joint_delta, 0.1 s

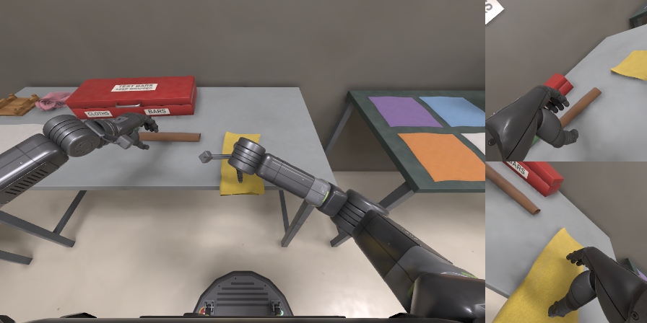R joints 49 13 -62 105 11 -95 62, 481 10 898, 9 0 -100, 100 2 9, 96, tips 16 -10 123, 21 106 124, 4 106 125, -13 107 122, -28 104 102. L joints 46 70 -47 111 51 -43 31, 532 313 981, 33 -9 -94, -91 24 -34, 50, tips 15 -14 124, 21 -79 125, 4 -79 125, -12 -80 122, -28 -82 109. Torso joints 311. Base. Head 0 49. Camera 84 3 1397, 64 0 -77, 0 -100 0

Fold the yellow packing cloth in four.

R482523450593426482541500t500499500i500499500m500501500r500500500l500500500 L500500500501500500500501t500500500i500500500m500500500r500500500l500500500 B500500500
